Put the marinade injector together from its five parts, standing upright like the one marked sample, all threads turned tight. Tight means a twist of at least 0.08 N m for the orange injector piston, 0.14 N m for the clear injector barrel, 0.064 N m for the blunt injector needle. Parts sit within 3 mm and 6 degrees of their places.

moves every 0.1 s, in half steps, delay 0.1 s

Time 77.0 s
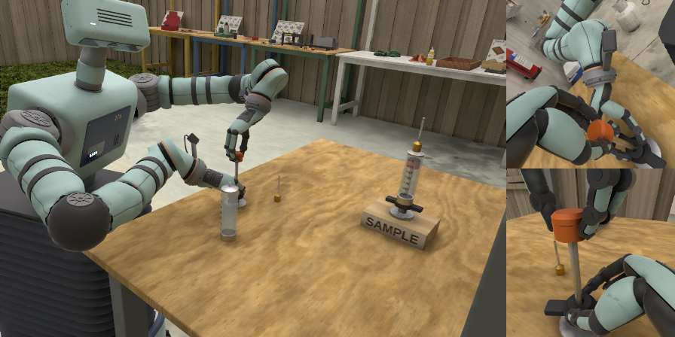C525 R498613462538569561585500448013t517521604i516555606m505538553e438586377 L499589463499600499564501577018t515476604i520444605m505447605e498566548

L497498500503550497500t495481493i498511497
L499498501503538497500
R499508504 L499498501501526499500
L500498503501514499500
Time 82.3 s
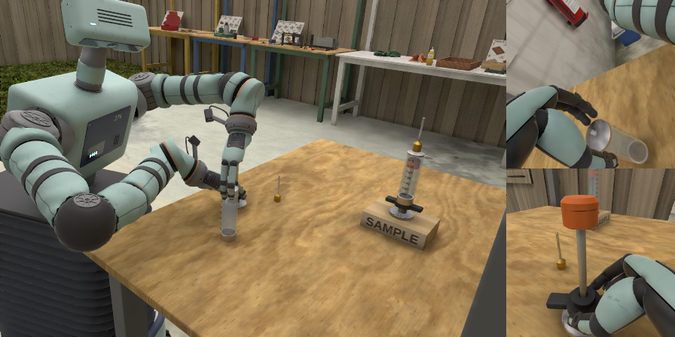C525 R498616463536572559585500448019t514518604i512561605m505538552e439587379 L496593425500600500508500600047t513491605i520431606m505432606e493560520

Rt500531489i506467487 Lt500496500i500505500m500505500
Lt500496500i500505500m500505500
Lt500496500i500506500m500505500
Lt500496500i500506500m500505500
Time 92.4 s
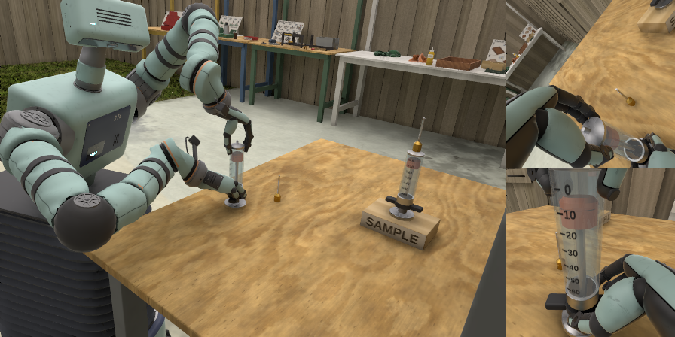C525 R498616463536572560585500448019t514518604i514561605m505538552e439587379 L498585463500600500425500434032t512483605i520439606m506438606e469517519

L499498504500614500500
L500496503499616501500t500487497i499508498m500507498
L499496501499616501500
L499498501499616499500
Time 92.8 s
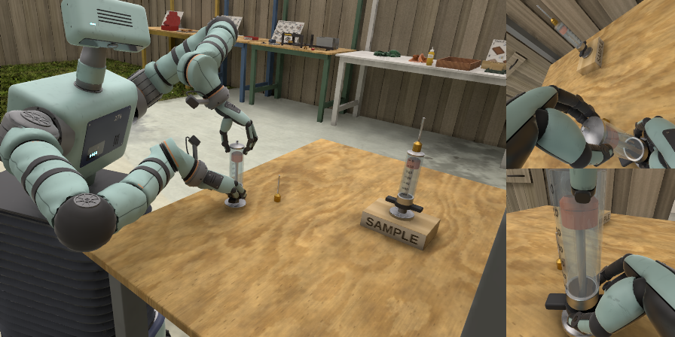C525 R498616463536572559585500448019t514518604i514561605m505538552e439587379 L498585463499600500401499516030t514481604i520440605m506439605e484527540

L500498503499618499500i499507499
L500496503499618501500
L500496503499616501500
L500498500499616501500
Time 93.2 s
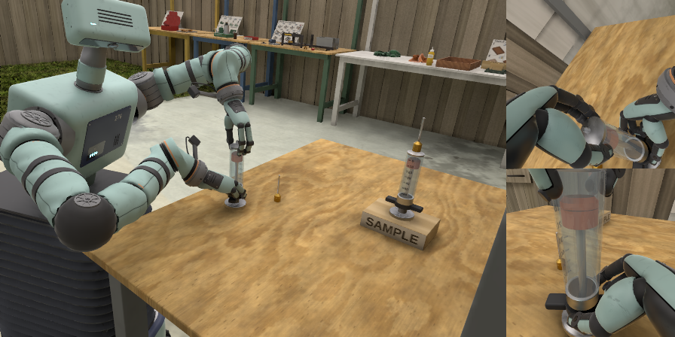C525 R498616463536572559585500448019t514518604i514561605m505538552e439587379 L498585464500600501450499587029t513481604i520440605m506439605e493546557

L500498500499616501500
L499496499499616501500
L497496500500618503500
L497498500500614503500t499491498i500506499m500505499
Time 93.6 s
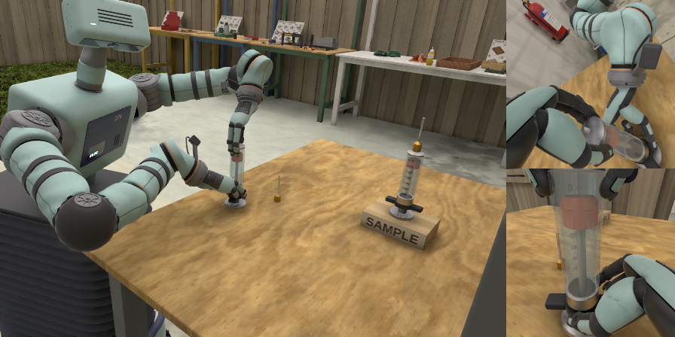C525 R498616463536572559585500448019t514518604i514561605m505538552e439587379 L498585464501600501534499594029t513481604i520440605m506439605e497561554

L496496499500586503500t500497500i500502500m500502500
L496496499500556500500t500501500i500499500m500499500e498514438
L497496500500528500500t500501500i500498500m500499500
Lt500501500i500498500m500498500
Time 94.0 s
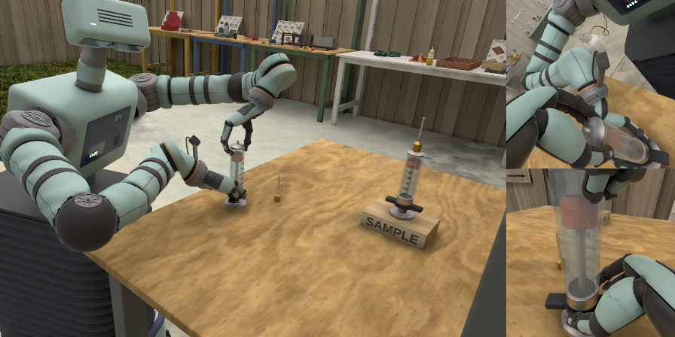C525 R498616463536572559585500448019t515518604i514561605m505538552e439587379 L498585464501600500584500554031t514483605i520439606m506439605e498564539

Lt500502500i500497500m500497500
Lt500505500i500495500m500495500
L497498500500502500500t499505500m500496500
hold
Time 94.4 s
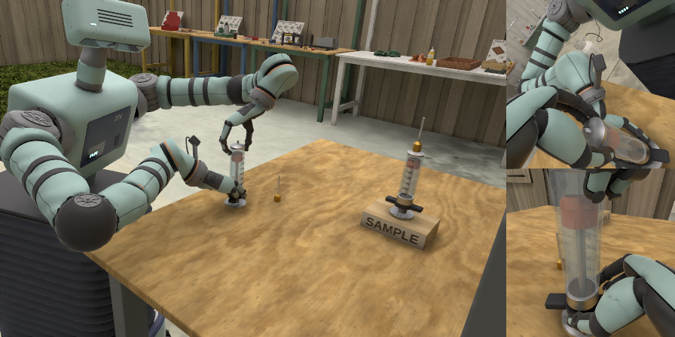C525 R498616463536572559585500448019t515518604i514561605m505538552e439587379 L498585464500600500586500551037t514485605i520436606m506435605e497565538

L499498501500494500500
L499498501500476500500
L497498503500450500500
L499498504500416500500
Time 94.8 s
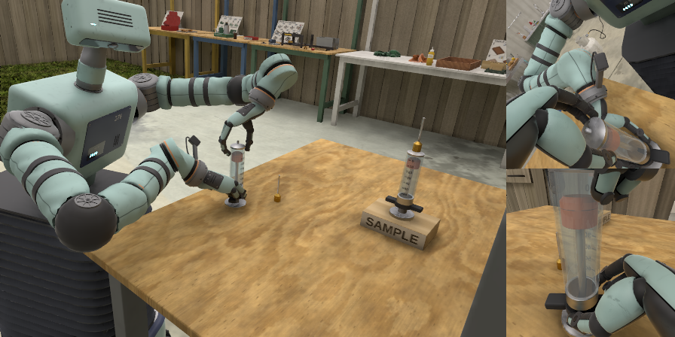C525 R498616463536572559585500448019t515518604i514561605m505538552e439587379 L498585463500600500582500557043t513489605i520433606m506433605e498565539

L500496503500394500500
L499496501500386500500e494482566
L497496500499384499500
L497496500497384500500
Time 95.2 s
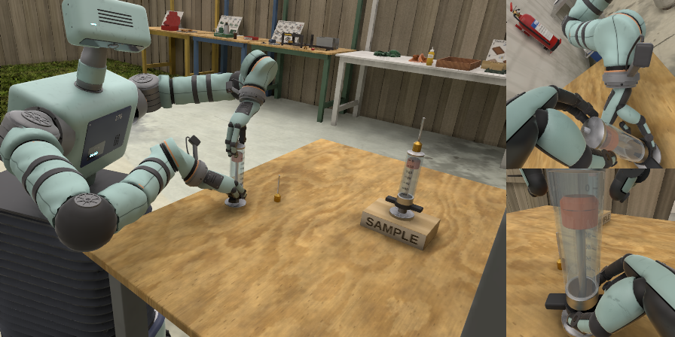C525 R498616463536572559585500448019t515518604i514561605m505538552e439587379 L498585464500600502523498597043t513489605i520433606m506433605e497563554

L497494500497384500500
L497496500499384499500
L497496500499382499500
L497496500499382499500
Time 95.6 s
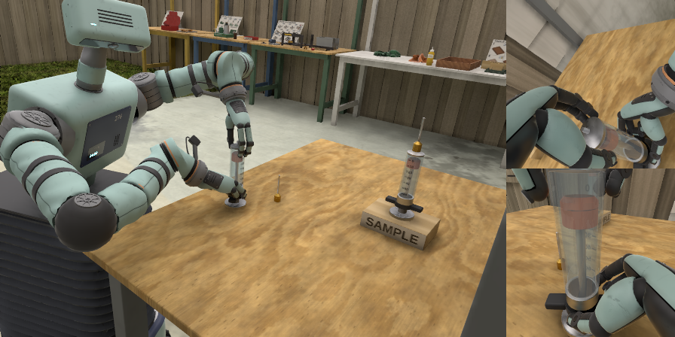C525 R498616463536572559585500448019t515518604i514561605m505538552e439587379 L498585464499600501439499580043t513489605i520433606m506433605e494547556

L497496500501384499500
L500494500501384499500
L500494500503382497500t500494500i500505500m500504500
L499496501503382497500m500505500
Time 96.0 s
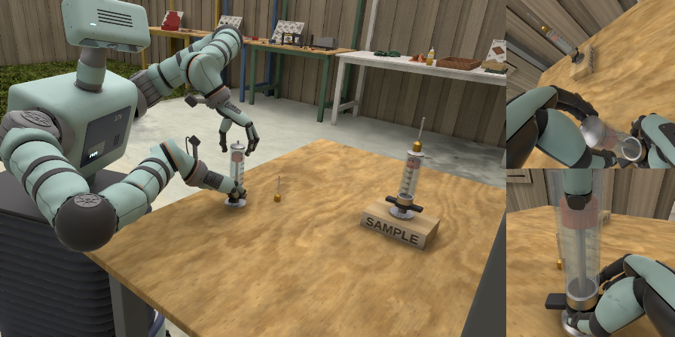C525 R498616463536572559585500448019t515518604i514561605m505538552e439587379 L498586464498600499400498504043t513489605i520433606m506433605e484528538

L499494501503396497500t500494500i500506500m500505500
L499492501501424499500t500495500i500506500m500505500
L499494501501460499500t500495500i500506500m500505500e467490457
L499496504501502499500t500499500i500502500m500501500
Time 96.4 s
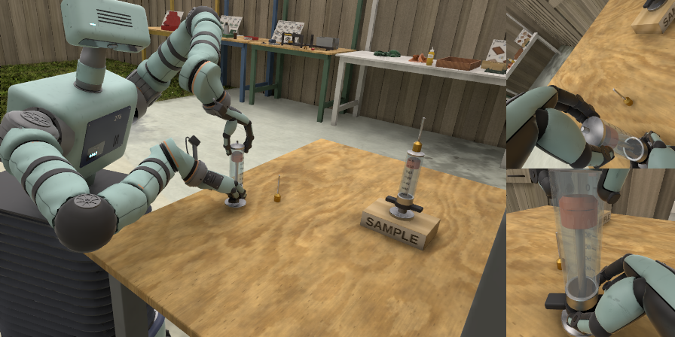C525 R498616463536572560585500448019t515518604i514561605m505538552e439587379 L498585463499600500425499434032t513483605i520439606m506438605e470518519

L497496503499544499500t501493499i499503499m499502499
L499498504500582500500t501488497i499506498m499505498
L499498504500606500500t501486497i499507498m500506498
L499496501499616501500t500486496i499509498m500508498
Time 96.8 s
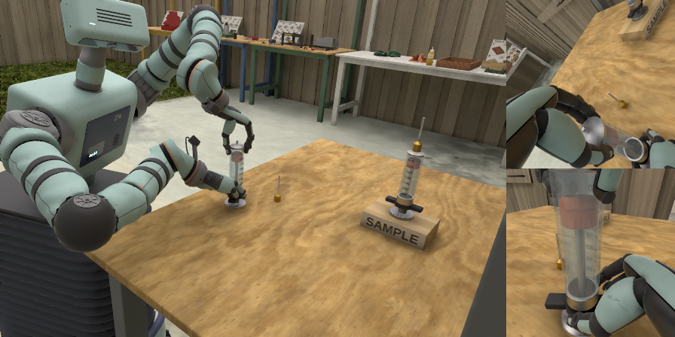C525 R498616463536572560585500448019t515518604i514561605m505538552e439587379 L498585464500600500409500458030t514482605i520440606m505439605e473518525

L499496501499618501500
L500496503497616500500
L500496503497616500500
L500496503499616499500
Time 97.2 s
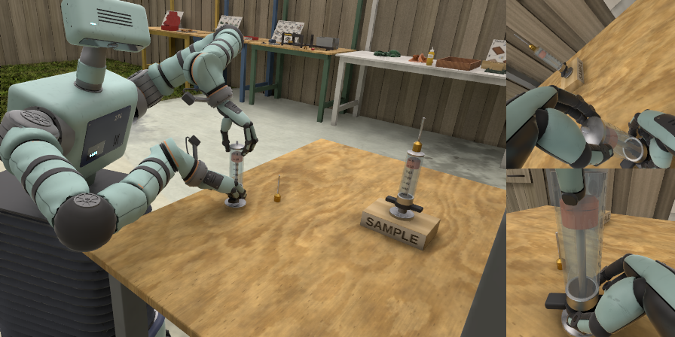C525 R498616463536572559585500448019t515518604i514561605m505538552e439587379 L498585463499600501410499543029t513481604i520440605m505439605e488533547

L500496503500616500500
L500496503499616501500
L500496500497616503500
L500496500499616501500
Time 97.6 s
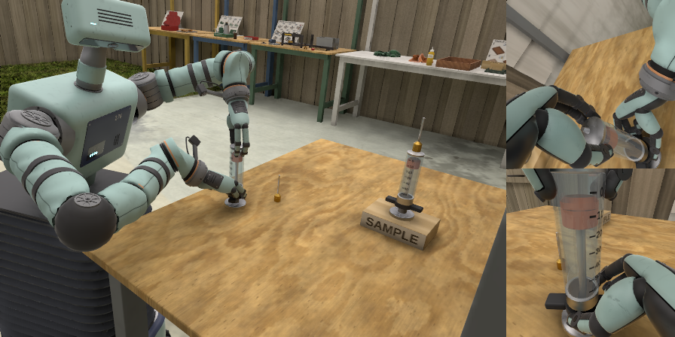C525 R498616463536572559585500448019t515518604i514561605m505538552e439587379 L498585464500600501476499597029t513481604i520440605m505440605e494551559

L497496500499618501500
L497496500500618503500
L499496499500606503500t499491499i499505499m500504499
L496496499499578501500t500499500i500501500m500501500
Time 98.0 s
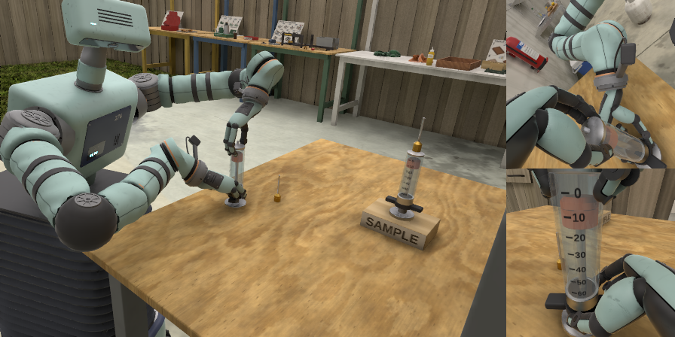C525 R498616463536572559585500448019t515518604i514561605m505538552e439587379 L498586464501600501560499580029t513481604i520440605m505440605e498562548

L496496499500540500500t500501500i500499500m500499500e498518455
L497496500500498500500t500501500i500498500m500498500
L499498501501458501500t500501500i500498500m500498500
L497496503503418500500t500502500i500497500m500497500
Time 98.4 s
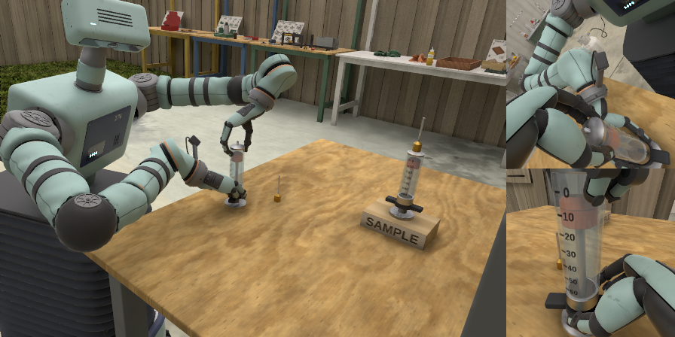C525 R498616463536572559585500448019t515518604i514561605m505538552e439587379 L498585463500600500582500557033t514484605i521439606m505438606e498565540

L497496503500394500500t500505500i500494500m500495500
L497498503497386500500t500505500
L499498501499384499500t499503500e489462555
L497496500500384500500
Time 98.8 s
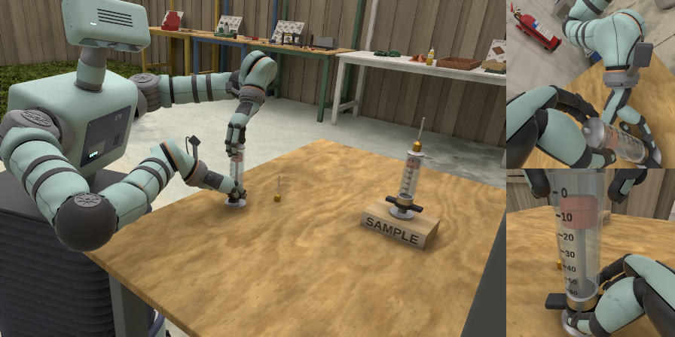C525 R498616463536572559585500448019t515518604i514561605m505538552e439587379 L498585464500600501523499597041t513488605i521434606m505434606e497562554

L497496500499384501500
L497496500497384500500
L497496500499384499500
L497496500501382499500
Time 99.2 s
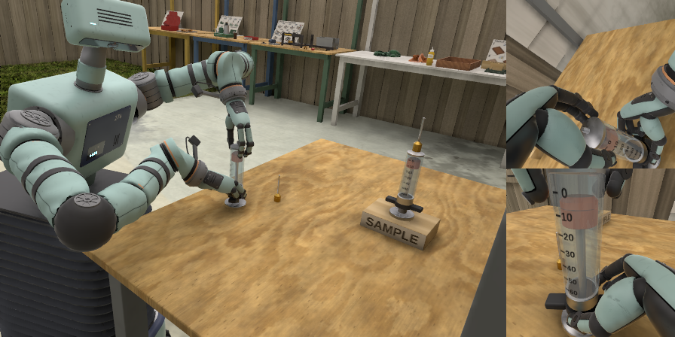C525 R498616463536572559585500448019t515518604i514561605m505538552e439587379 L498585464499600500439499580044t513489605i521432606m505433606e493547556

L499496499501382499500
L500496500501384499500
L500496503503384497500t500495500i499505500m501505500
L500496503503382497500t500494500
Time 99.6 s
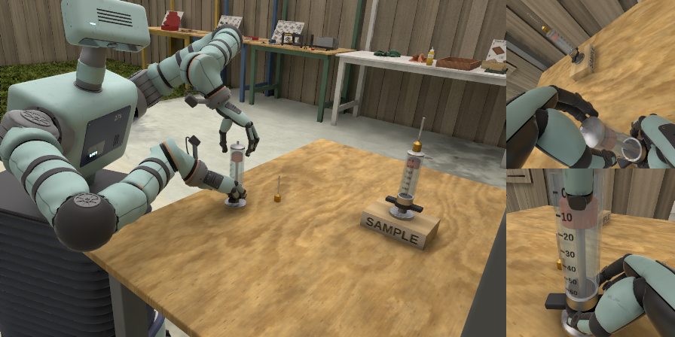C525 R498616463536572559585500448019t515518604i514561605m505538552e439587379 L498586463498600499400498503044t513489605i521432606m505433606e484527538

L499494501503394497500i500505500m500505500
L497494500501422499500t500495500i500506500m500506500
L497494503501454499500t500495500i500506500m500506500e464492451
L499496504501480499500t500500499i500501500m500501500
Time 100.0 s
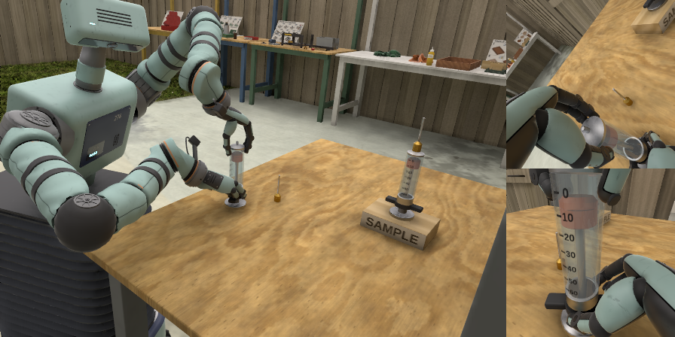C525 R498616463536572560585500448019t515518604i514561605m505538552e439587379 L498586463499600500422499438034t513484605i520437606m505438606e470518518

Lt501495499i500502499m500503499
Lt502489498i499505499m499505498
L499496501500500500500t502485497i499507498m499507497
hold
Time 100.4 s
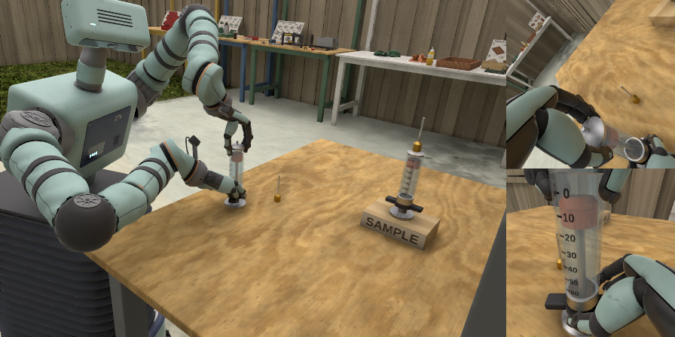C525 R498616463536572559585500448019t514518604i514561605m505538552e439587379 L498585464500600500431500427031t512482604i520439605m506439606e467517516

L499496501500506500500t502486497i499508498m500508497
L497496503500524500500
L499496504500550500500m500507498
L500498503500582500500
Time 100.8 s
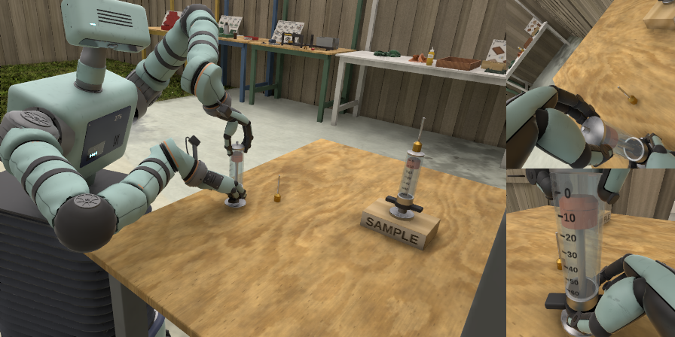C525 R498616463536572560585500448019t515518604i514561605m505538552e439587379 L498585463500600500426500433029t513481604i520440605m505440605e468517517

L500498503499606501500
L499496504499616501500
L499496504497616500500
L499496501497616500500t499486497
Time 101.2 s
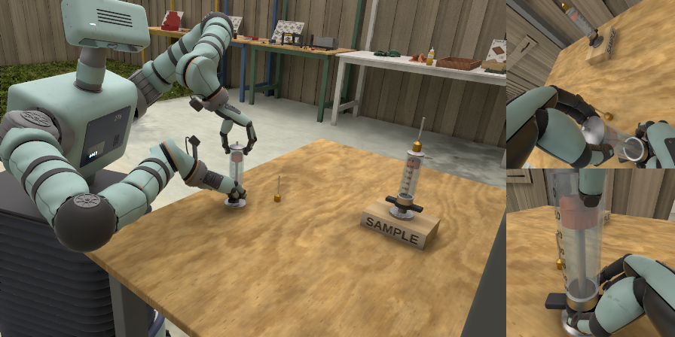C525 R498616463536572559585500448019t515518604i514561605m505538552e439587379 L498586463499600501400499501029t514481604i520440605m505440605e481523536

L499496501500616500500
L500498503500616500500
L500498503499616501500
L499496501499616501500
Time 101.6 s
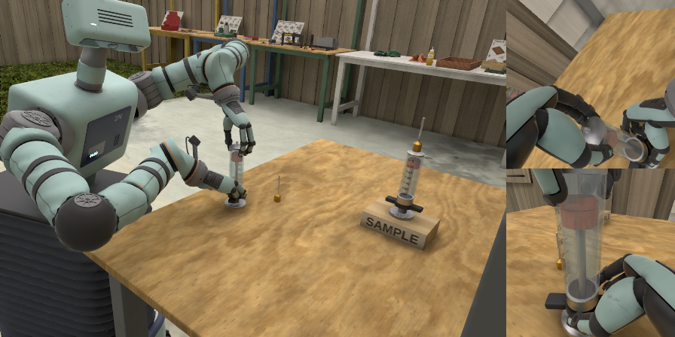C525 R498616463536572559585500448019t515518604i514561605m505538552e439587379 L498586464500600502437499578029t513481604i520440605m505440605e492542555

L500496500497616503500
L500498500497616503500
L497498500500616503500
L496496499500618503500
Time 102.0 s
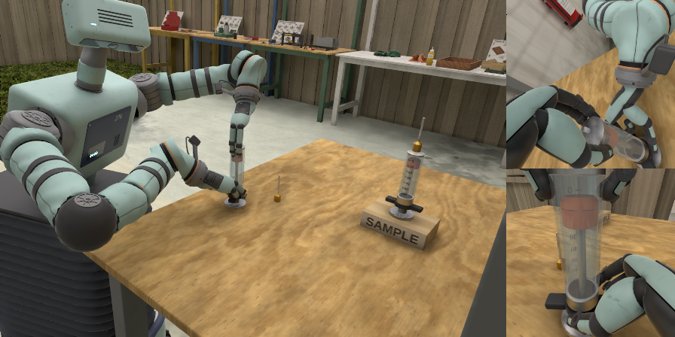C525 R498616463536572559585500448019t515518604i514561605m505538552e439587379 L498586464501600501520499598029t513481604i520440605m505440605e496559556

L496496499500606503500t499492498i499505499m500504499
L496496499499578501500t500499500i500501500m500501500
L496496499500540500500t500501500i500499500m500499500e498514455
L496496501501498501500t500501500i500498500m500498500
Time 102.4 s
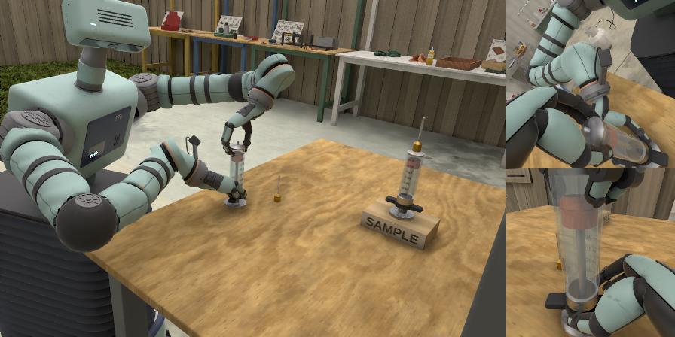C525 R498616463536572559585500448019t515518604i514561605m505538552e439587379 L498586464500600500581500558030t513482604i520439605m505440606e498563541

L496498501501456501500t500501500i500498500m500498500
L497498503500418500500t500502500i500497500m500497500
L499496501500394500500t500506500i500495500m500495500
L499498501500384500500t500505500i500496500
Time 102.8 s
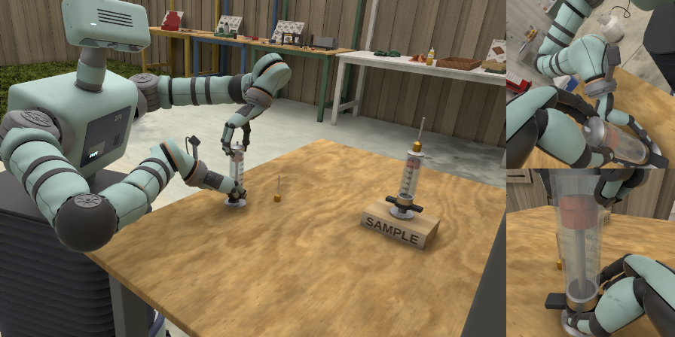C525 R498616463536572559585500448019t515518604i514561605m505538552e439587379 L498586464500600500562499579035t513485605i520437605m505437606e498565547

L499498501500384500500t500503500m501497500
L497496500497384500500
L497496500497384500500
L497496500499384501500e482426473
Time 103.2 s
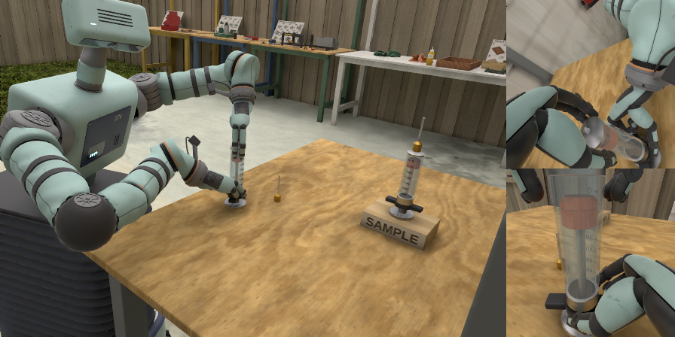C525 R498616463536572559585500448019t515518604i514561605m505538552e439587379 L498586464500600501479499598043t513489605i520433605m505433606e495554558

L497496500500382500500
L497496500499382499500
L497496500500384497500
L499496501501384499500
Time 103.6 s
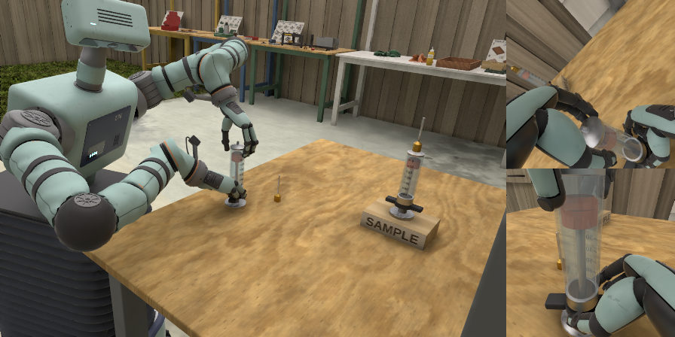C525 R498616463536572559585500448019t515518604i514561605m505538552e439587379 L498586464498600500411499546043t513489605i520433605m506433606e490536549

L500496500503382497500t500495500i500505500m500505500
L499496501503380497500t500494500m500506500
L499494501503392497500i500505500m500506500
L499494501501422499500t500495500i500505500m500506500
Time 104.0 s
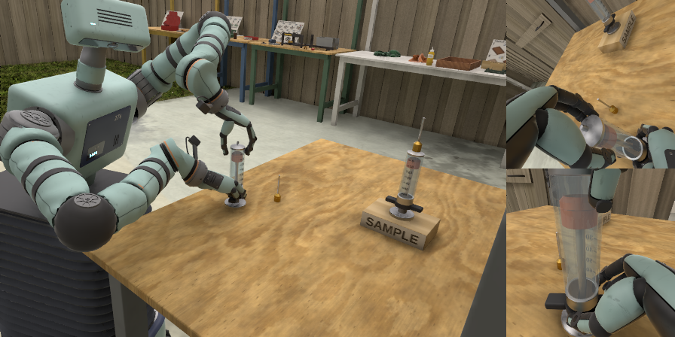C525 R498616463536572559585500448019t515518604i514561605m505538552e439587379 L498586464499600500408499460037t513486605i520436605m506436606e475520526

L499494501501454499500t500495500i500505500m500506500
L500496503501480499500t500499500i500501500m500502499
Lt501494499i499503499m499504498
L497496503t502488497i499505498m499506497e496500496
